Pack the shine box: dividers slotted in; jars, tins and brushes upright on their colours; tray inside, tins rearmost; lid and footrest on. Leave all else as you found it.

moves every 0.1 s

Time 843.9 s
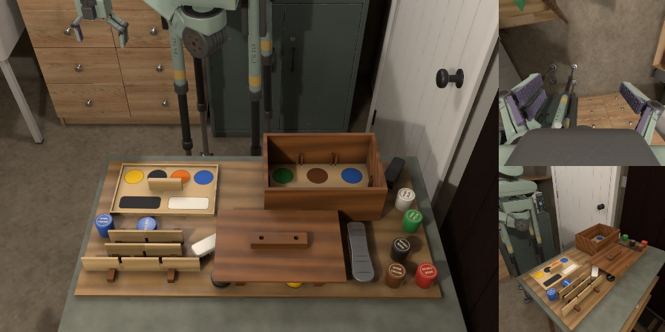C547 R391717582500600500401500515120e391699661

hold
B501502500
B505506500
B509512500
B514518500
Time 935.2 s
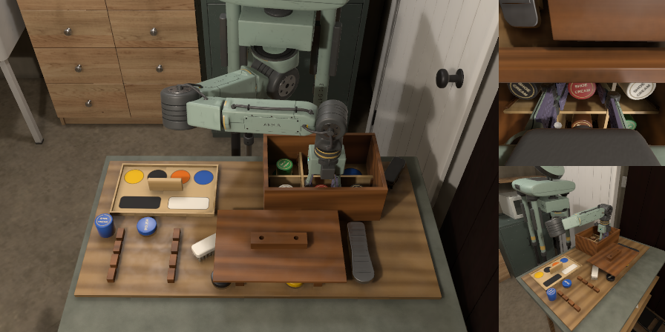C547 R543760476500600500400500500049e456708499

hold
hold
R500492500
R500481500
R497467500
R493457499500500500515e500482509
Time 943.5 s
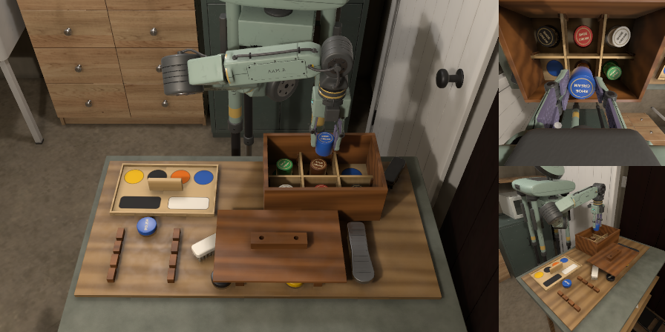C547 R547731494499600500400499500042e460691505

R548517514e542509462
R540523512e534506473
R529527508e525512479
R516524504e515521481
R505517501e505518488
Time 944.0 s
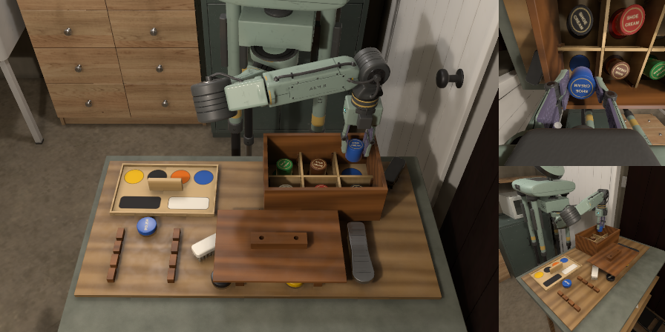C547 R565742499500600500400500500042e477697489

R500509500
hold
hold
hold
R500505499
R500512499
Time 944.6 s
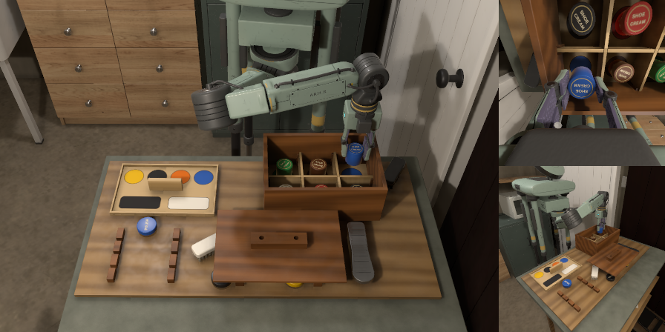C547 R566746499500600500400500500042e477700488

R500520499
R500525500
R500524500
R500519500
R500514501
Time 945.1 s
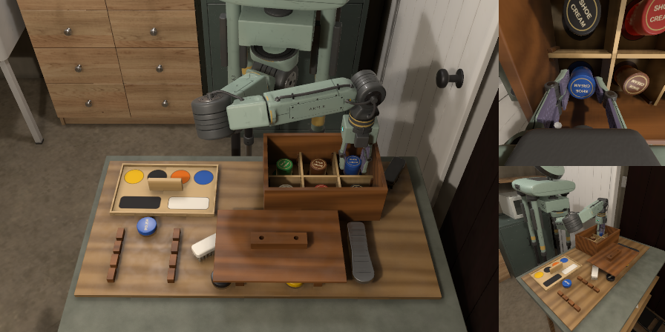C547 R566757499500600500400500500042e477705486

R500508500
R500503500
hold
hold
R500501500500500500510
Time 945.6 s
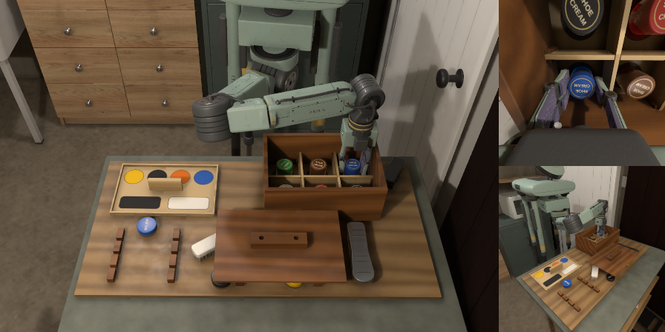C547 R566759499500600500400500500043e477706486

R500501500500500500507
hold
hold
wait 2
R500491500
R500480500
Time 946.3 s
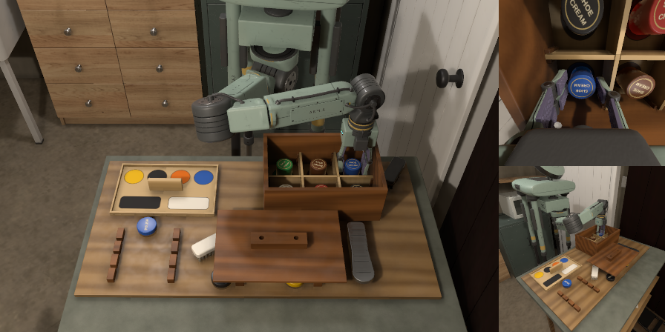C547 R566758499500600500400500500049e477705486

R499466500
R499454500e502479508
R498451500e502478509
R494455498e499483509
R480467493e486494511
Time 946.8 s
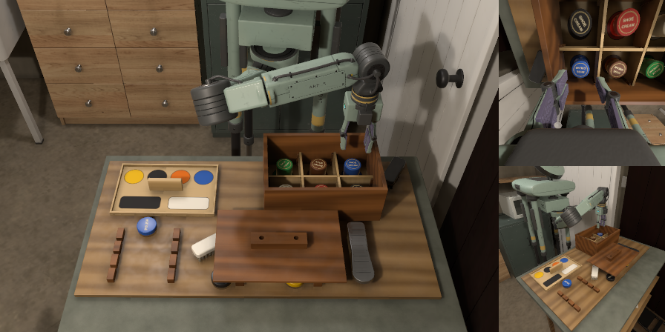C547 R564736499500600500400500500049e477696490

R464479487500500500521
R452491484
R447498482e455514525
R446501482e454506535
R445501482e455500543
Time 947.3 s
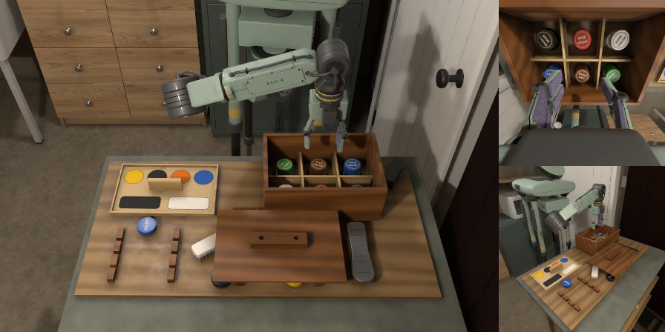C547 R540731491501600500400501500070e456702502

R447502482e462498544
R447502482e467498544
R446502482e472497545
R447503482e478495544
R447503482e482497539
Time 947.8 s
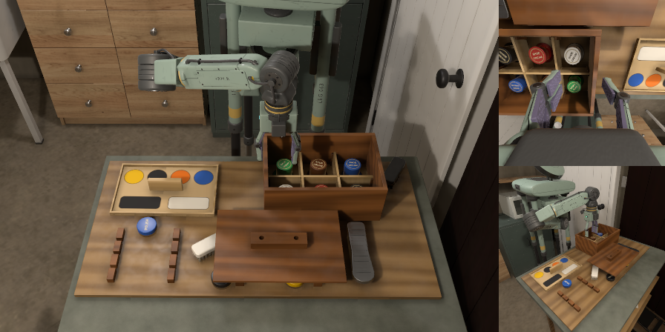C547 R511732481501600500400501500070e438701526

R446503481e486497535
R447504482e489499530
R448505482e491506521
R447506482e493503520
R448508482e496498519
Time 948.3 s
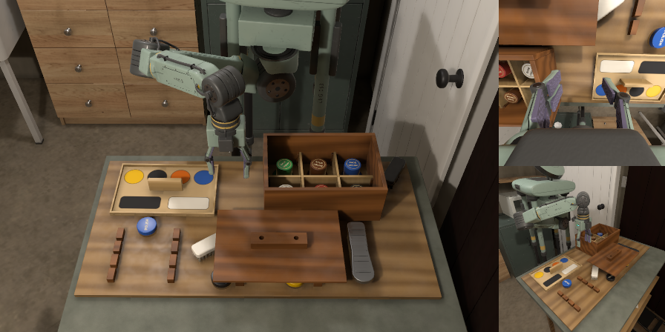C547 R482734472501600500400501500070e432702542

R448508482e496503512
R447509481e495509506
R449512482e496509502
R450515482e500498504
R449518482e500499502
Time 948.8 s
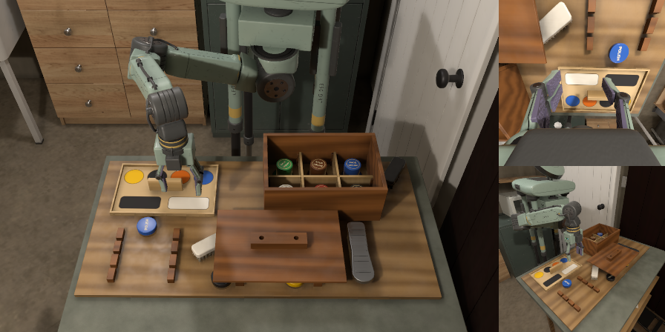C547 R453740463501600501400501500070e430704546

R451520483e498507497
R459526485e496515494
R467530487e496517494
R481532491e496517497
R491530495e496515499
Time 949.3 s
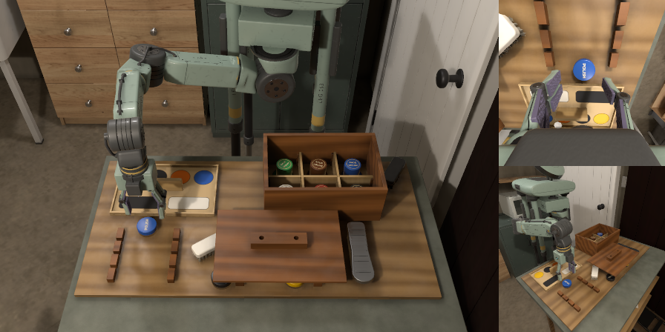C547 R433754456501600500400501500070e428711544

R498522497
R500510499
R501504500
hold
hold
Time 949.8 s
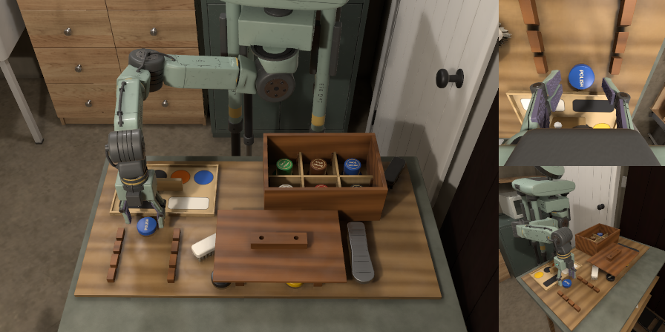C547 R432760456500600500400500500070e428714545

hold
R500505500
R501511499500499500460
R501514500500500500460
R500511500500500500460
R500506500500500500460
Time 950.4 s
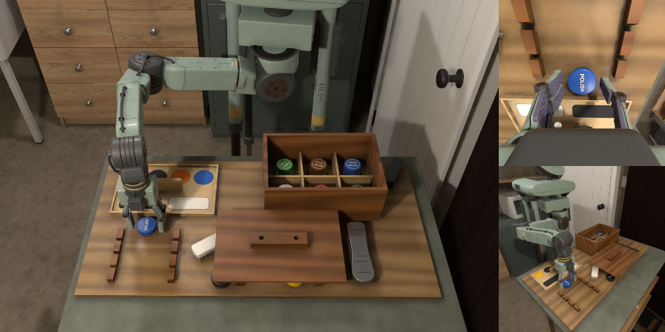C547 R433765456500600500400500500059e427717545

R500502500500500500460
R500500500500500500460
R500500500500500500490
R500500500500500500490
R500500500500500500490
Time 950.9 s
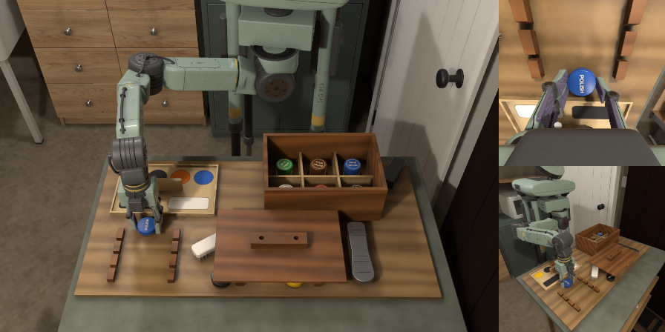C547 R433765456500600500400500500047e427717545

hold
hold
R500494500
R501485501
R505473507e503483504
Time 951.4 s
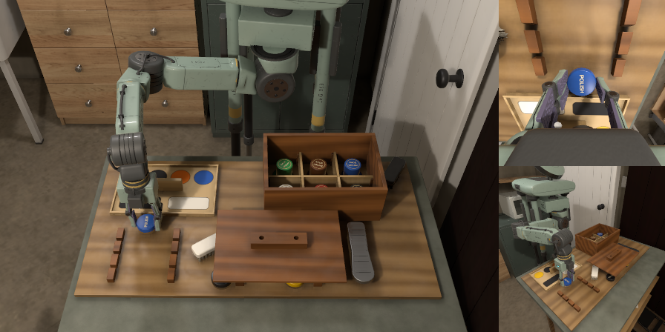C547 R433761456500600500400500500047e427716545

R510466514e503479510
R517468524e501483519
R524475532e500487525
R528483538501501500500e499491530
R529489540e499494532
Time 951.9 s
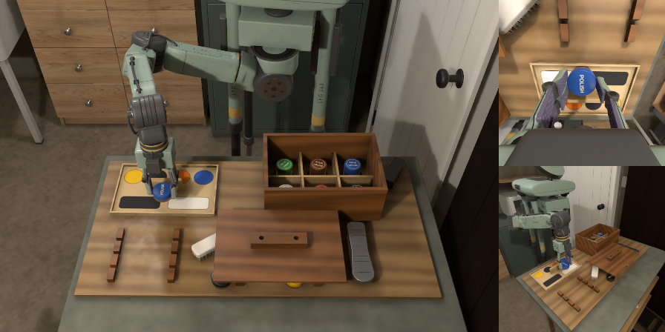C547 R445747472499600499400499501047e428708556

R530494541e500496532
R530497541501501499500e501497532
R531500541e501500531
R530504540e501503530
R527509536e502503527
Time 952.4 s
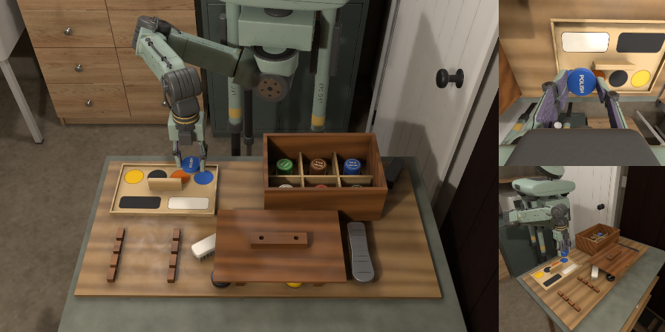C547 R461747493499600499400499501047e428707573

R521513529
R512514516
R505513506
R502508501
hold
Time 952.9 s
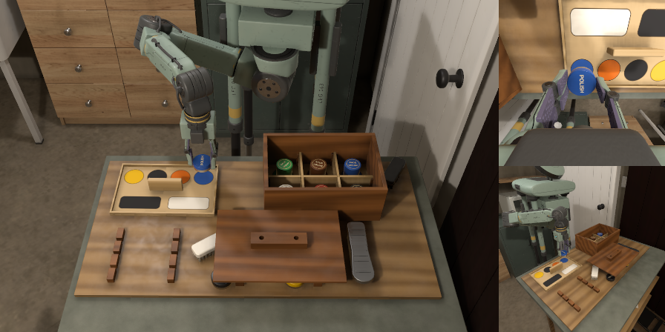C547 R465753499500600500400500501047e428709579

R500500500
hold
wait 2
R499507500500501500500
R499516499
R499522499
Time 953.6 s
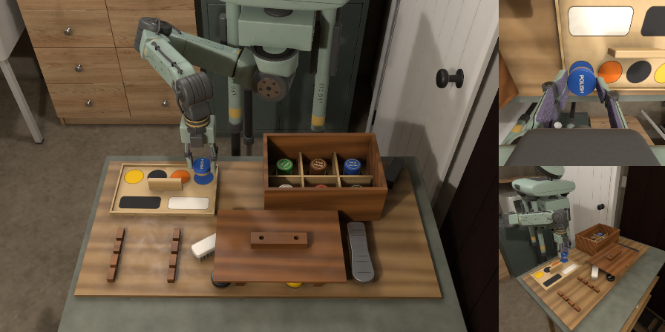C547 R465757499500600500400500502047e428711580

R500524500
R500519500e499506502
R500512500
hold
R500501500
R500501500
hold
R500501500500500500515
hold
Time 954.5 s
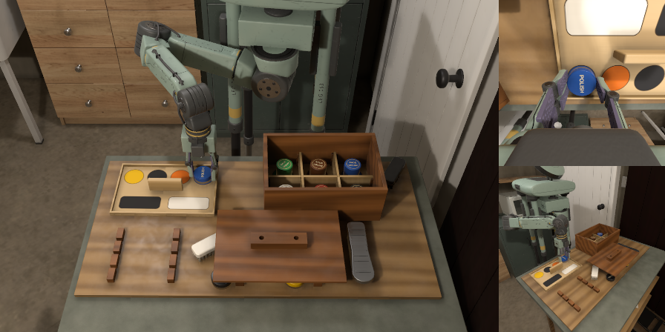C547 R465764499500600500400500502047e427715580

hold
hold
hold
hold
hold
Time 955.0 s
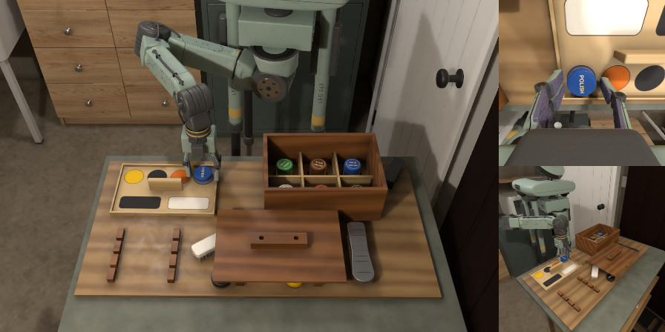C547 R465764499500600500400500502062e427715580

hold
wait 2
R500492500
R501482499
R503470496500497500500
R506461492500494500490
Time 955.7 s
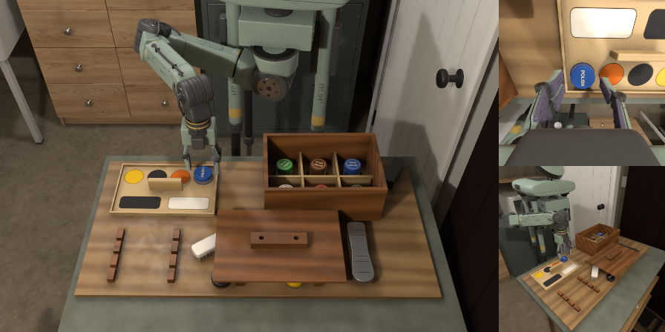C547 R466755498500600500400500499062e428712579

R510460487500490500500e503479479
R514466482500487500500e503480473
R517473477500484500500
R520478474500482500500
R520484474500482500500
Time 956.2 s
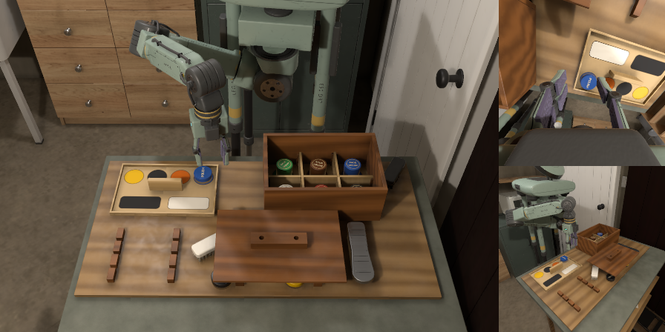C547 R474739487500600500404500472052e429703563

R520487474500482500500
R520490474500482500500e507494464
R520492473500481500500e508495465
R520493474500481500500e509497465
R520495475499482500500e509499466
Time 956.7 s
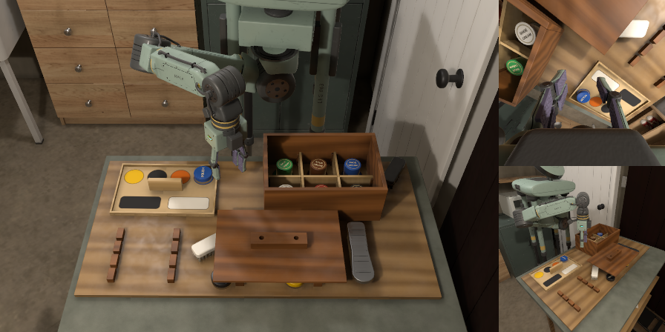C547 R485734472500600501419500441052e433700542

R520497474499482500500e510501467
R520498474499481500500e512501467
R520498474500482500500
R520498474500482500500
R520500474499481500500
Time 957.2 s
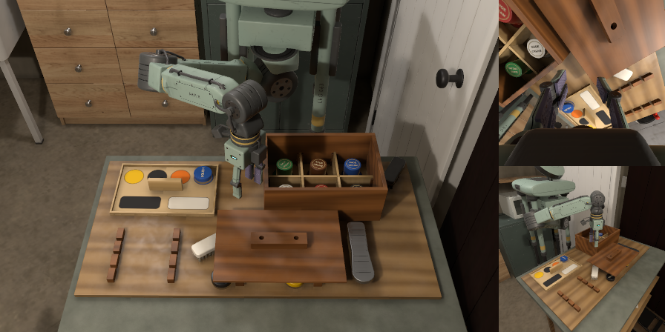C547 R496733458500600501444501417052e440701524

R519501475499482500500
R520501474499482500500e517502473
R521502474500481500500e518502473
R520504474500482500500e518504474
R520506474499482499500e519505475
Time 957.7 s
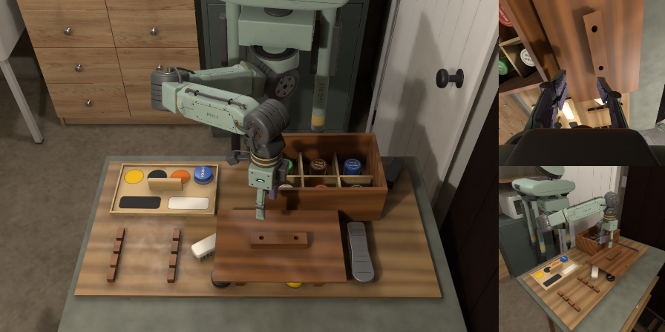C547 R507734444500600501476501403052e449703508

R519510475499482499500
R518513477499483500500
R513519483499488500500
R508522490499493500500e503504495
R503518496e499497502
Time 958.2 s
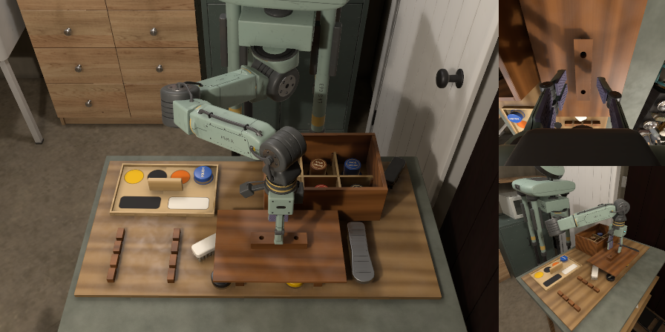C547 R514743435500600500499500400052e456707499

R501509499e499493504
R500503500e499496503
R500500500500500500500e500498501
hold
R500500500
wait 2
R500504500
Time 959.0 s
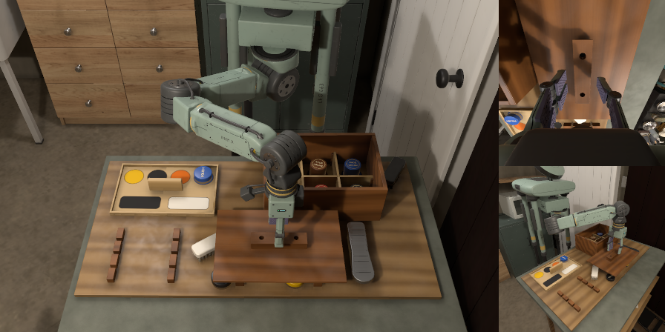C547 R514744435500600500499500400052e456705500

R501508499
R501514499
R501517500500499500460
R500515500500499500460
R499510500500500500460
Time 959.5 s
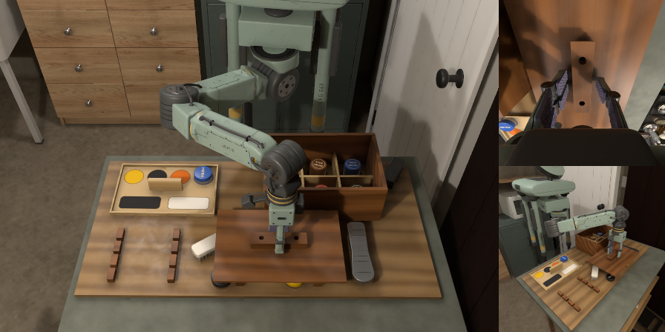C547 R514751434500600500500500400047e455709500

R500505500500500500460
R500501500500500500461
hold
hold
hold
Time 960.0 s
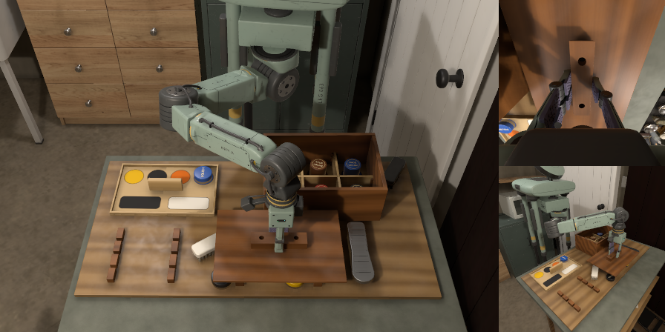C547 R514753434500600500499500400032e454710500

hold
R500492500e501493502
R500482500
R500465500
R497452500e509478502
